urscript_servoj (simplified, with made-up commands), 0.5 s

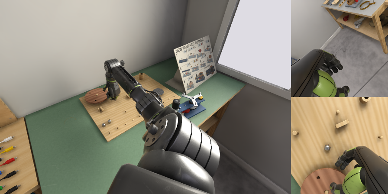R joints 33 49 8 58 39 -92 155, 497 -634 59, 76 -6 -65, -65 4 -76, 39, tips 15 20 124, 24 74 125, 7 73 125, -10 40 66, -21 39 59. L joints -47 58 93 132 68 -109 41, 223 533 284, 0 1 -100, -71 -71 -1, 41, tips 15 -19 124, 21 -75 125, 4 -75 125, -13 -75 121, -28 -76 109. Torso joints 466. Base. Head -70 40. Camera 51 -80 594, 26 -72 -64, -94 -34 0
right: servoj([0.5824, 0.8507, 0.1384, 1.0079, 0.6851, -1.6069, 2.7041])
right: rq_move(153)
right: set_thumb([0.015, 0.020, 0.124])
right: set_index([0.024, 0.074, 0.125])
right: set_middle([0.007, 0.073, 0.125])
right: set_ring([-0.010, 0.040, 0.066])
right: set_little([-0.021, 0.039, 0.059])
left: servoj([-0.8278, 1.0184, 1.6174, 2.2981, 1.1830, -1.8995, 0.7127])
left: rq_move(147)
left: set_thumb([0.015, -0.019, 0.124])
left: set_index([0.021, -0.075, 0.125])
left: set_middle([0.004, -0.075, 0.125])
left: set_ring([-0.013, -0.075, 0.121])
left: set_little([-0.028, -0.076, 0.109])
set_torso([0.466])
set_base([0.000, 0.000, 0.0000])
set_head([-1.2198, 0.6979])

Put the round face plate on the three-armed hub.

right: servoj([0.5714, 0.8451, 0.1453, 1.0053, 0.6849, -1.5957, 2.7051])
right: rq_move(151)
right: set_thumb([0.014, 0.020, 0.124])
left: rq_move(148)
left: set_ring([-0.012, -0.075, 0.121])
left: set_little([-0.028, -0.077, 0.109])
